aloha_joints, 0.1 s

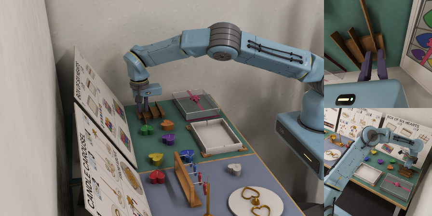R joints -4 63 -49 70 23 79 21, 666 -213 29, 0 -1 -100, 100 1 0, 13. Torso joints 466. Camera 878 1160 745, -18 -87 -46, -97 23 -4
[-0.062, 1.093, -0.854, 1.213, 0.408, 1.378, 0.366, 0.18, 0.466]

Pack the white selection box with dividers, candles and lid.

[-0.062, 1.095, -0.853, 1.218, 0.414, 1.371, 0.367, 0.01, 0.466]
